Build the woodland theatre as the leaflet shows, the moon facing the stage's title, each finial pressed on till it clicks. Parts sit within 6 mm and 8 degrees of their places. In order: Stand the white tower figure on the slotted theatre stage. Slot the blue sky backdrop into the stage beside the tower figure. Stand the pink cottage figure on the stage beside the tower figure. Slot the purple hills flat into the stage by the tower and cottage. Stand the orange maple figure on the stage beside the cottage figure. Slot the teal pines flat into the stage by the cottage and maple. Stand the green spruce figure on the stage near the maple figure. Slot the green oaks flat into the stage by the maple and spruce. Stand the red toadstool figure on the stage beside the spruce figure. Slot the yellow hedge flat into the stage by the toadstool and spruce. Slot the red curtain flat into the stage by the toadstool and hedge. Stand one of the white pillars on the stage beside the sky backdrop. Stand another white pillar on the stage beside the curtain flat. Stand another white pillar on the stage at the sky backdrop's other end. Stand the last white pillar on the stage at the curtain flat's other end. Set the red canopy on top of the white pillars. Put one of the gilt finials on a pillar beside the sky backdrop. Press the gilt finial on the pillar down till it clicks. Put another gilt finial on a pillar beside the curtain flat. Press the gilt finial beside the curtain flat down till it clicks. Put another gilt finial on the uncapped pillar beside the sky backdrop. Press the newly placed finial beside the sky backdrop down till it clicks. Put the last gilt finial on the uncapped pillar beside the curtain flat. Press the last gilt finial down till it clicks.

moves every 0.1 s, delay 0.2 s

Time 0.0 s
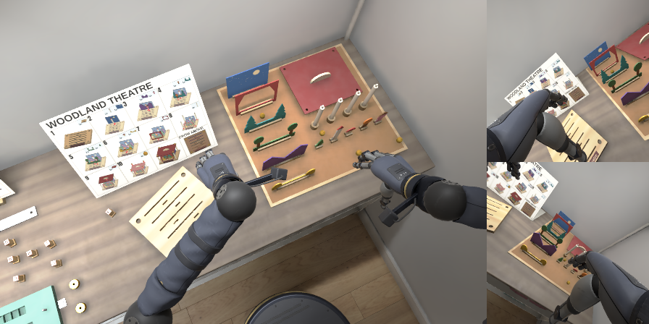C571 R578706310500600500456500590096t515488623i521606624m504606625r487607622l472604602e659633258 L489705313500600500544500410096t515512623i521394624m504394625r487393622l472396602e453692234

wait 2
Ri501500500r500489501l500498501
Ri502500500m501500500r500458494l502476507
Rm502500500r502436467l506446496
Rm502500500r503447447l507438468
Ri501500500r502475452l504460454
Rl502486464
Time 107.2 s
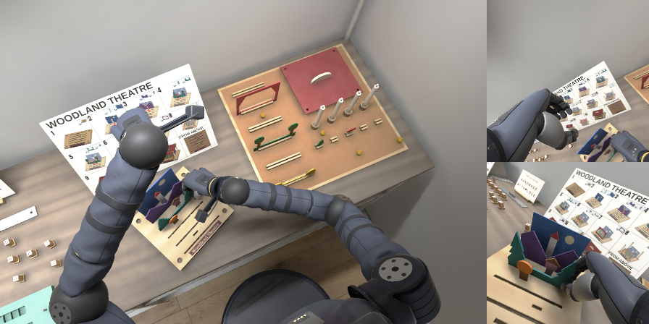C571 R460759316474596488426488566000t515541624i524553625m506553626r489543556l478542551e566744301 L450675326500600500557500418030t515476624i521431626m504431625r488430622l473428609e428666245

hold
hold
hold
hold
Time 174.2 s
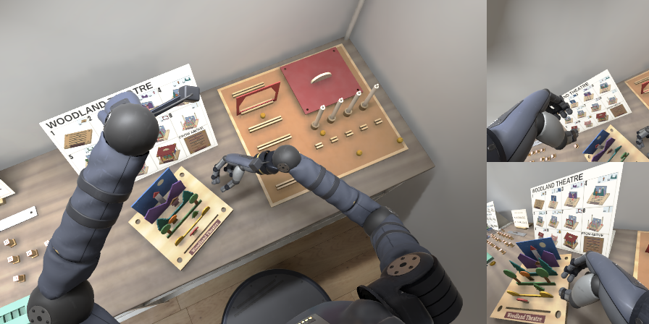C571 R484745324447565446436511576016t514531625i524562625m506563626r490540566l479539560e593734292 L450660326500600500557500418030t515476624i521431626m504431625r488430622l473428609e428651245

R526489543506505497500
R526489544506505497500
R526490544505505497500
R526489544505506497500
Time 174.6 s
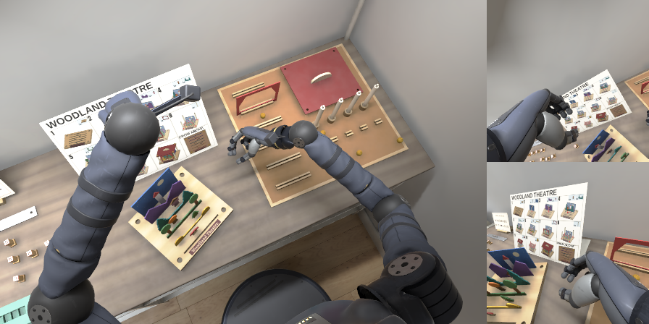C571 R496741344446572456443507582016t514531625i524562625m506563626r490540566l479539560e598728299 L450660326500600500557500418030t515476624i521431626m504431625r488430622l473428609e428651245

R526489543505506496500
R526489543506505496500
R526489543506505497500
R526489544506506497500
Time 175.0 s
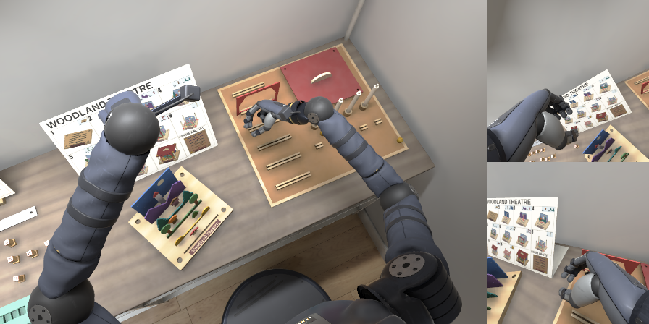C571 R507736364446577466450503587016t514531625i524562625m506563626r490540566l479539560e601722305 L450660326500600500557500418030t515476624i521431626m504431625r488430622l473428609e428651245

R526489544506506497500
R526489544505505497500
R525491542505505497500
R523496539505505497500
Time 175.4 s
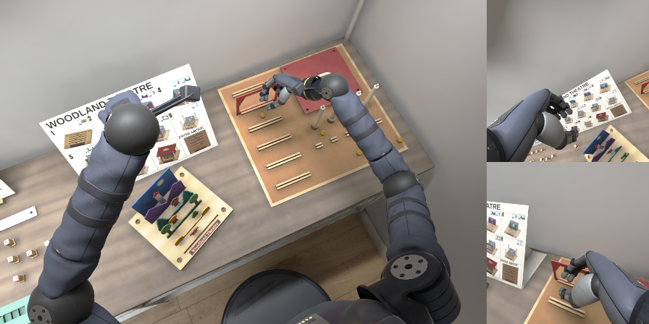C571 R519731384448582478457498590016t514531625i524562625m506563626r490540566l479539560e601715311 L450660326500600500557500418030t515476624i521431626m504431625r488430622l473428609e428651245

R520502533505504497500
R512509520503503498500
R504512508
R500509501
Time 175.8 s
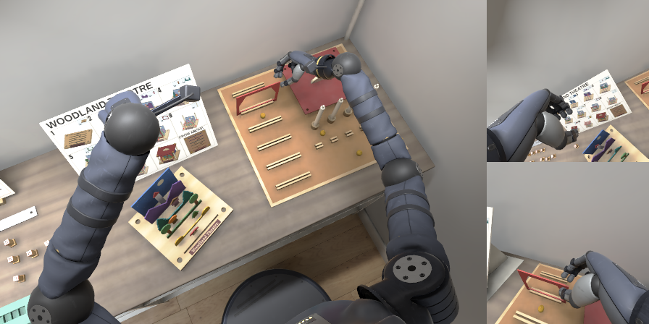C571 R529730401450586486463493593016t514531625i524562625m506563626r490540566l479539560e598709317 L450660326500600500557500418030t515476624i521431626m504431625r488430622l473428609e428651245

hold
hold
hold
hold
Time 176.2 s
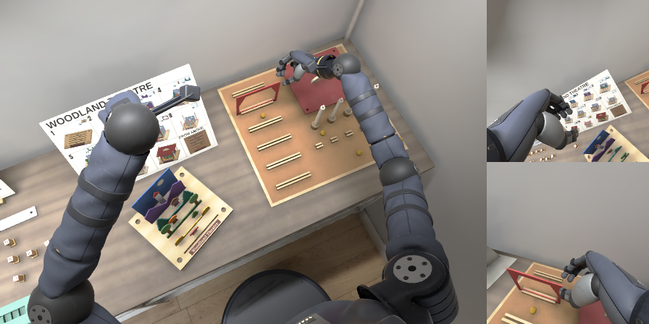C571 R530733404451586488464493593016t514531625i524562625m506563626r490540566l479539560e597710317 L450660326500600500557500418030t515476624i521431626m504431625r488430622l473428609e428651245

R498504498501500500500
R495509497502500500500
R492514496502500501500
R491515496502500501500
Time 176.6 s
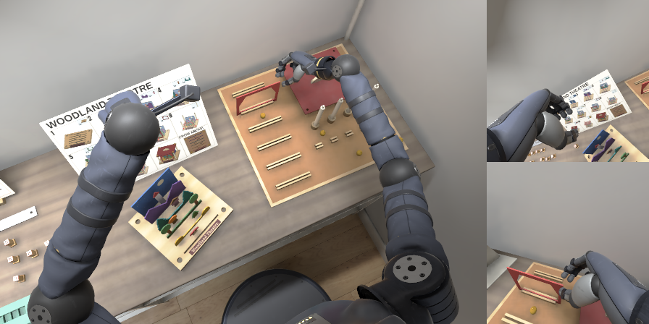C571 R529735403451586489464491593016t514531625i524562625m506563626r490540566l479539560e597711316 L450660326500600500557500418030t515476624i521431626m504431625r488430622l473428609e428651245

R492514498
R494510499
R496506499
hold
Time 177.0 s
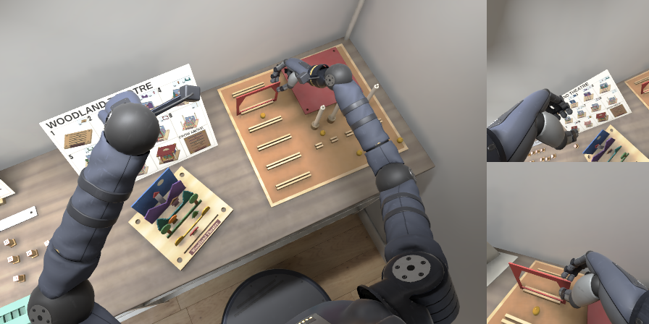C571 R526741402450586491464489593016t514531625i524562625m506563626r490540566l479539560e596714314 L450660326500600500557500418030t515476624i521431626m504431625r488430622l473428609e428651245

hold
Rt501505500i500497501m500495500
Rt501506500i500496501m500494500
Rt500506500i500495500
Rt500505500i500493500m500494500
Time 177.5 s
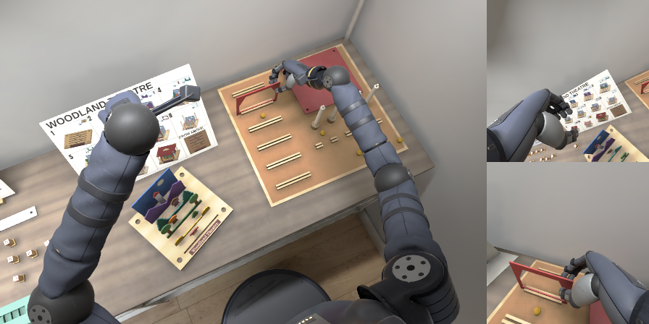C571 R525742402450586491464489593015t515531625i524562625m506562626r490540566l479539560e595714314 L450660326500600500557500418030t515476624i521431626m504431625r488430622l473428609e428651245

Rt500505500i500493500m500494500
Rt500505500i500493500m500494500
Rt500502499i499497499m500499499
Rt501509496i498495497m500496497r500500499l500501499
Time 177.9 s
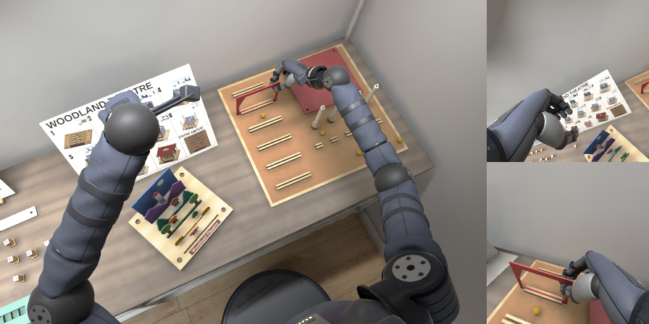C571 R525742402450586491464489593001t515538625i524554627m506554626r490540566l479539560e595714314 L450660326500600500557500418030t515476624i521431626m504431625r488430622l473428609e428651245

R500499500t502517493i497493496m500493495r500500497l500500497
R500495500t503521491i498491496m499491495
R500490500r500500497l501500497
R500487500t502519492r500500497l501501497
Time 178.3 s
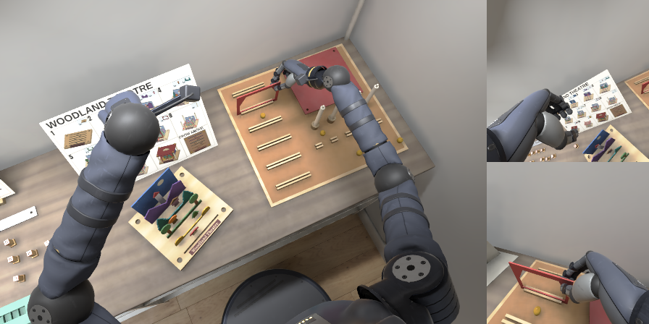C571 R525742402450586491464489593000t515540624i523553625m506553625r490540565l479539559e595714314 L450660326500600500557500418030t515476624i521431626m504431625r488430622l473428609e428651245

R500487500t502518493i497490496
R500492499r500500497l500500498
Rr500500497l500500498
R500500500
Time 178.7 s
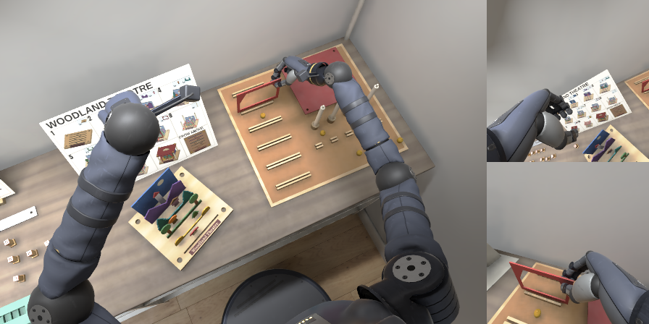C571 R526737402450586491464489593000t515540624i524553625m505553625r491540561l479540555e596713315 L450660326500600500557500418030t515476624i521431626m504431625r488430622l473428609e428651245

Rr499501497l500501498
R500499500
R500494499
R499488496r500501499l500501499
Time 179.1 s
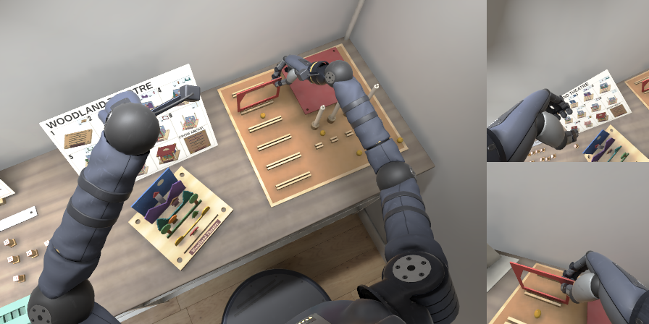C571 R526736402450586491464489593000t515540624i523553625m505553625r490540558l479540553e596712315 L450660326500600500557500418030t515476624i521431626m504431625r488430622l473428609e428651245

R496485484500498500500
R494486470500496500500
R493491459499495501500r500502499
R491497452499495501500
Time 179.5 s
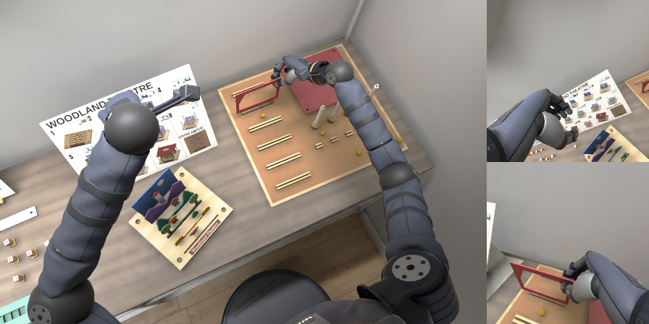C571 R524731397450586490463489592000t515540624i523553625m505553625r490541557l478541551e598712315 L450660326500600500557500418030t515476624i521431626m504431625r488430622l473428609e428651245

R490499450499494500500
R489499450499494500500
R489500450498494501500
R488500450498494501500
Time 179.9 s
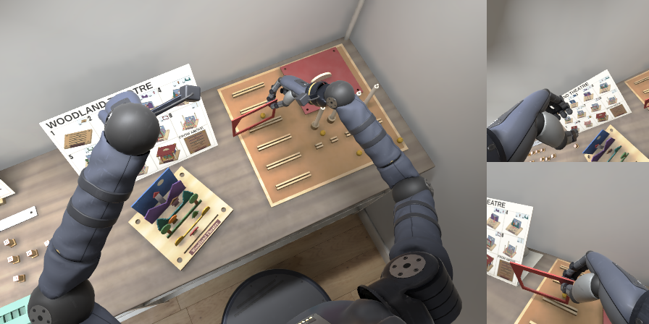C571 R521729376451586485456490589000t515540624i523553625m505553625r490543556l478541551e607716307 L450660326500600500557500418030t515476624i521431626m504431625r488430622l473428609e428651245

R487499451499494501500
R484499452499493501500
R481499453498493500500
R478500455499493500500
